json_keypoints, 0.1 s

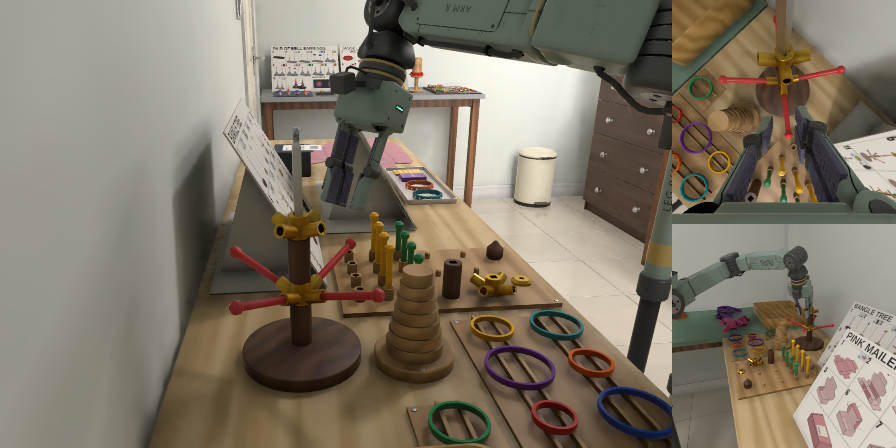R 676 -317 193, 39 7 -92, 21 -98 2, 28. Base. Camera 1105 224 399, -57 -75 -34, -80 60 0
{"arm": {"points": [628.6, -325.7, 303.4, 670.9, -293.8, 193.1, 681.0, -340.7, 193.9]}, "base": [0.0, 0.0, 0.000]}

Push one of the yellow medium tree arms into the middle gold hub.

{"arm": {"points": [566.8, -329.5, 268.8, 625.6, -300.2, 165.6, 631.6, -347.8, 166.6]}}
